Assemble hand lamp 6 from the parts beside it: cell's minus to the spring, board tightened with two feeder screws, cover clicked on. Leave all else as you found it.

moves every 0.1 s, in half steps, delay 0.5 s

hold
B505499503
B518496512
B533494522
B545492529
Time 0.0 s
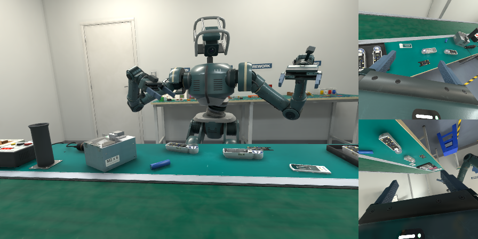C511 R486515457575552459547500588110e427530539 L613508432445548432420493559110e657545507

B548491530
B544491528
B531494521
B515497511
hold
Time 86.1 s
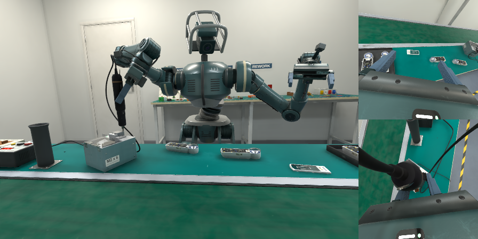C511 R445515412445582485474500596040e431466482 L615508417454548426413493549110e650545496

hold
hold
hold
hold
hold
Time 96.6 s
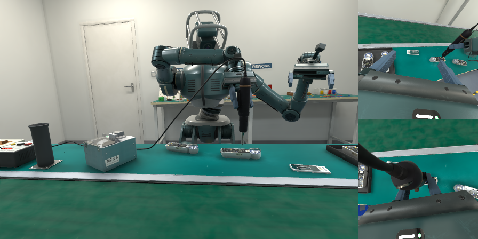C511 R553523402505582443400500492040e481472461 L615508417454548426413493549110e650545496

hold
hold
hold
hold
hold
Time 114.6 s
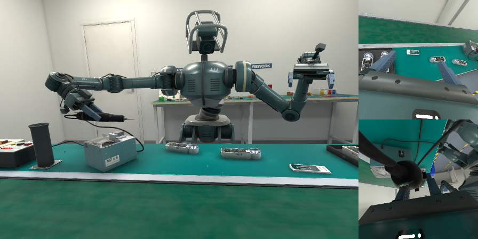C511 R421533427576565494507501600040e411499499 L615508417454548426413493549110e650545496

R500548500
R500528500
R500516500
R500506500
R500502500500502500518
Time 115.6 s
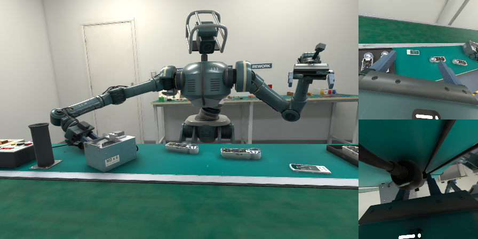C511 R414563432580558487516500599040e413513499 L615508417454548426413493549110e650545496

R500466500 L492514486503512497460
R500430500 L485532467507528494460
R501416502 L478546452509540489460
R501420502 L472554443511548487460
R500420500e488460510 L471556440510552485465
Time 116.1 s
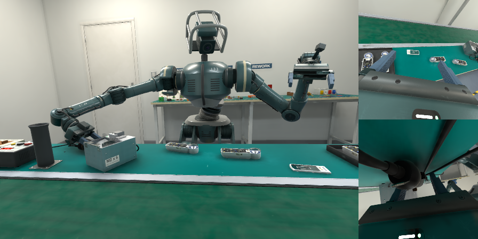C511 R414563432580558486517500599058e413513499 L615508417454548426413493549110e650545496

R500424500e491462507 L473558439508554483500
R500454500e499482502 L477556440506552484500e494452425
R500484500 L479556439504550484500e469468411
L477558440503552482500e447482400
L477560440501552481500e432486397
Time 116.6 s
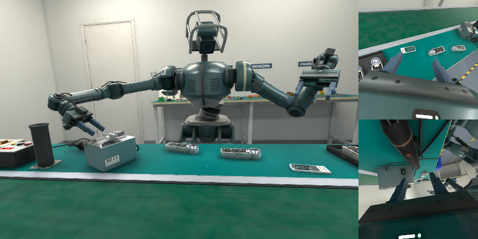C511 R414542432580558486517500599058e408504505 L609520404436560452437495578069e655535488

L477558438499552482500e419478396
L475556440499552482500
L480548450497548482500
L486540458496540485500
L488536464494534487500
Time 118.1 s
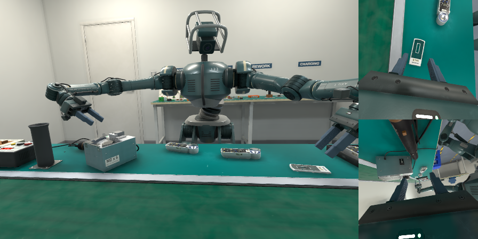C511 R414536432580558486517500599058e408502505 L598552372444582515526500597052e618510438

L474526505
L466538505
L464540506
L472534506500500500500
L482526503
L490518503
L496512501
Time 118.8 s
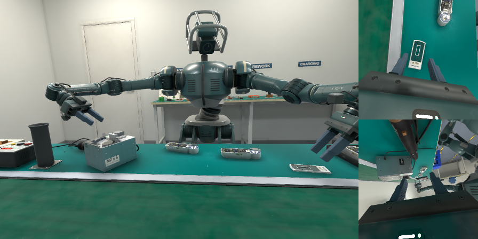C511 R414536432580558486517500599058e408502505 L595556373445582515526500597052e618514439

L500510500
L500508500
hold
hold
L500500500500500500494
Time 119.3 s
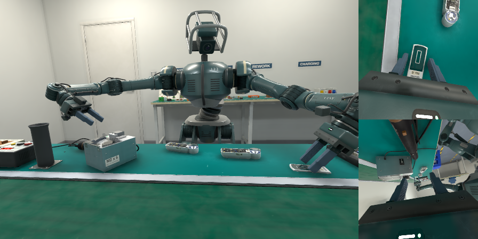C511 R414536432580558486517500599058e408502505 L589564374444582515526500597052e618520441

hold
L500500500500500500494
hold
L500500500500500500494
hold
L500500500500500500494
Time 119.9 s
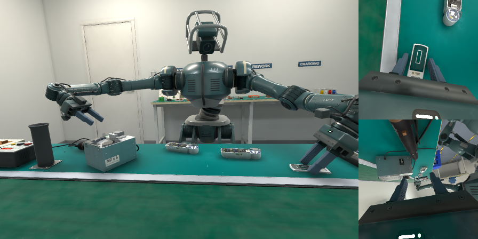C511 R414536432580558486517500599058e408502505 L589565374444582515526500597046e617520441

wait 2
L500466500
L497432503
L475430522
L449448541500496500500
L431472559500494500500
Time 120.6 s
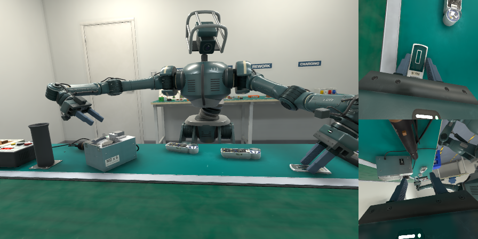C511 R414536432580558486517500599058e408502505 L589565374444582515526500597040e617520441

L418488571501494502500e533544536
L411500577501496502500
L411502575501496502500
L431508557502496501500
L461516532
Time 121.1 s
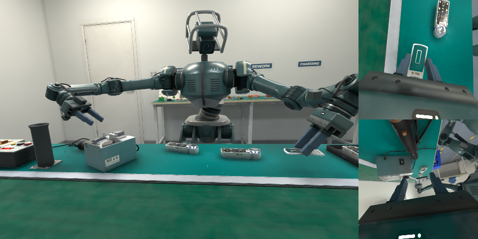C511 R414536432580558486517500599058e408502505 L582551380445582513524500597040e625525446

L485514513
L495506504
hold
hold
hold
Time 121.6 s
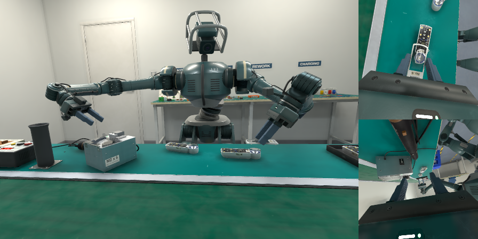C511 R414536432580558486517500599058e408502505 L561552398444582511520500598040e628533452

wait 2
L479504506
L457506510
L440510515498500499500
L435510514
L446514513
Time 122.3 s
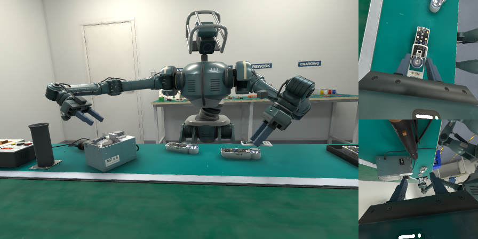C511 R414536432580558486517500599058e408502505 L560553399444582512520500598040e628533453

L461516509
L481514505
L494512502
hold
hold
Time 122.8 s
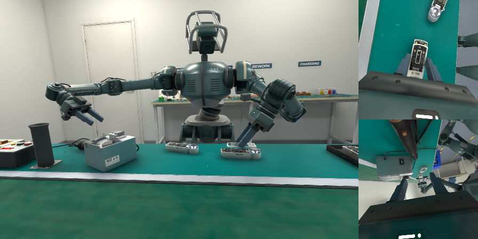C511 R414536432580558486517500599058e408502505 L546556403444582511520501598040e621536451

hold
L500504500
L500508500
L500508500
L500506500
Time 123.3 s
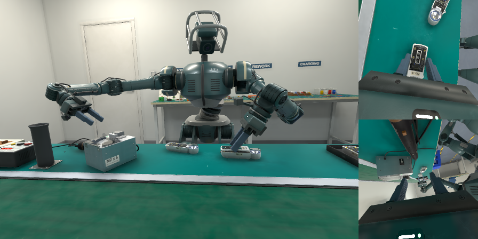C511 R414536432580558486517500599058e408502505 L543558403444582511520501598040e620537451

hold
L500506500500500500510
L500506500500500500507
hold
hold
hold
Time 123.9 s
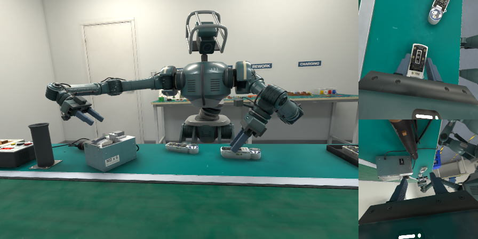C511 R414536432580558486517500599058e408502505 L543559403444582511520501598040e620538451

hold
hold
hold
L502492499
L500486500502502499500
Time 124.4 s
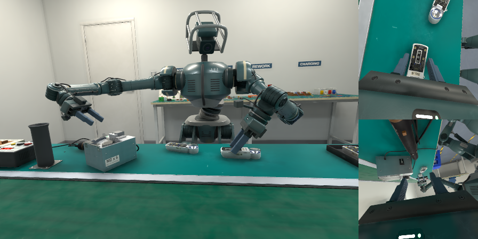C511 R414536432580558486517500599058e408502505 L543560403444582511520501598047e620538451

L500482500
L498484501
L500490500
hold
hold
L500500500500500500475
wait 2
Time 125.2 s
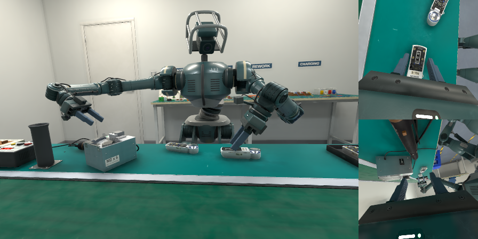C511 R414536432580558486517500599058e408502505 L543556403444582512521500598047e620536450

hold
hold
hold
L500506500e495508504
L500514500
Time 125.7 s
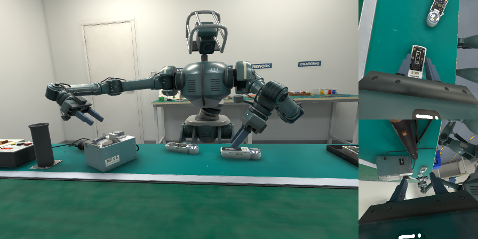C511 R414536432580558486517500599058e408502505 L543556403444582512521500598026e620536450

L500514500
hold
hold
L502508499
L502512499
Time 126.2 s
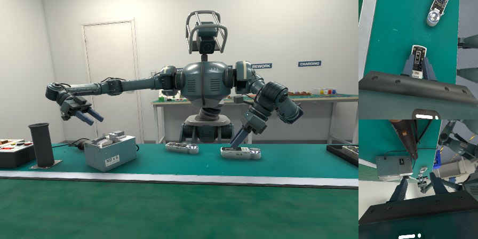C511 R414536432580558486517500599058e408502505 L543558403444582512521500598022e619538451

L502518499
L502522499
L502528499
L500530500
L500534500
L502536499
hold
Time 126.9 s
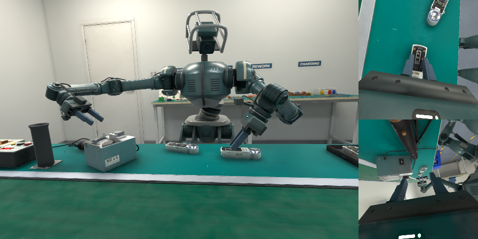C511 R414536432580558486517501599058e408502505 L543558403443582512521500598022e619538451

hold
L500520500
L500504500
L500486500
L500470500
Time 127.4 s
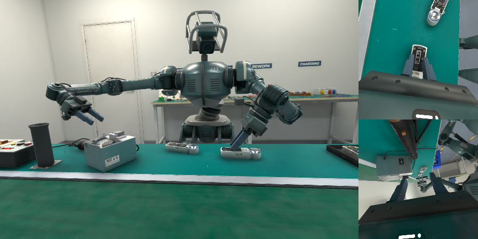C511 R414536432580558486517501599058e408502505 L543558403442581512521501598022e620538451

L500458500
L500462500
L500478500
L500492500
hold
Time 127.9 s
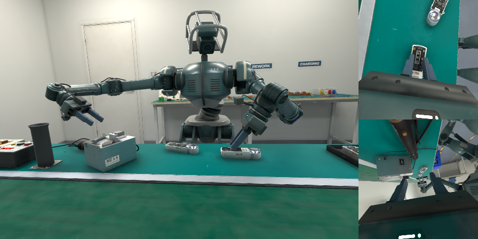C511 R414536432580558486517500599058e408502505 L543555403444582512521499598022e619537450

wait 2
L508480498500500500540
L517458495500500500540
L524442495500500500540
L526434495500500500534
L528430494e515458486
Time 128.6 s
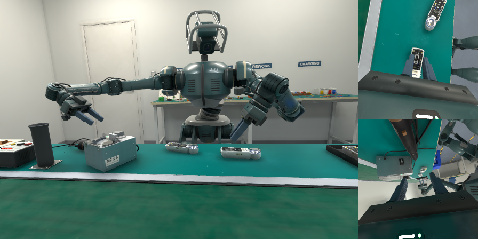C511 R414536432580558486517500599058e408502505 L543550403444582512521500598022e619534449

L528432494e520454488
L522446496e518456491
L515462496e517464495
L508480498e510480497
Le504492499
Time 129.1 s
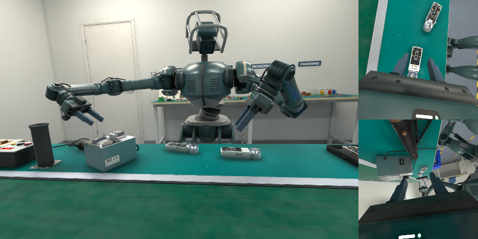C511 R414536432580558486517500599058e408502505 L548536402444582512521500598059e622526445

R500500500
hold
hold
hold
hold
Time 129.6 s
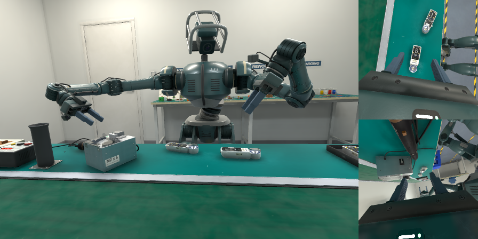C511 R414536432580558486517500599058e408502505 L553525401444582512521500598070e625519444

hold
hold
hold
hold
hold
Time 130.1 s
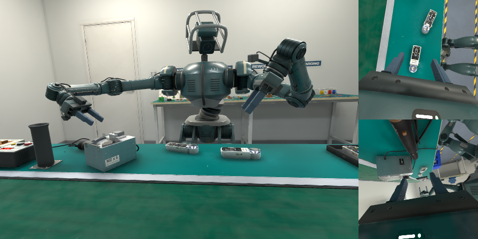C511 R414536432580558486517500599058e408502505 L553525401444582512521500598070e625519444

hold
hold
hold
hold
hold
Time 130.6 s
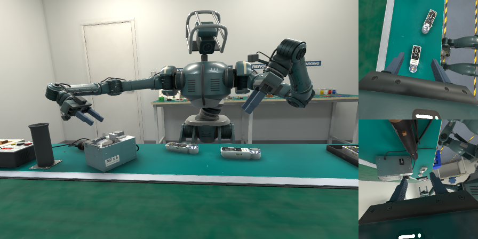C511 R414536432580558486517500599058e408502505 L553526401444582512521500598070e625519444

done
